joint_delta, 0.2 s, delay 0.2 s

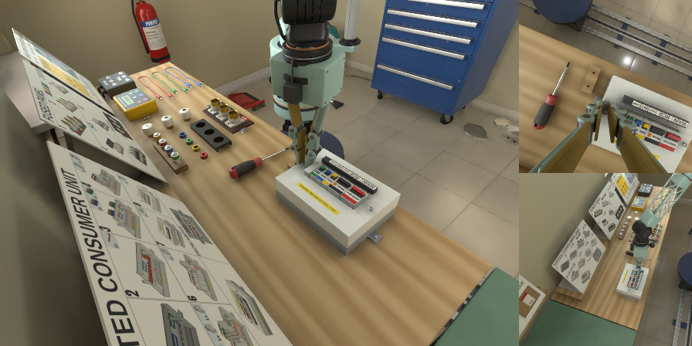R joints -22 39 99 0 43 33, 768 290 93, 0 0 -100, 21 98 0, 13. Torso joints 41. Base. Camera 1275 465 534, -63 -39 -67, -44 89 -10

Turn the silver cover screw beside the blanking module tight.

R505498504502495109501 B500500500
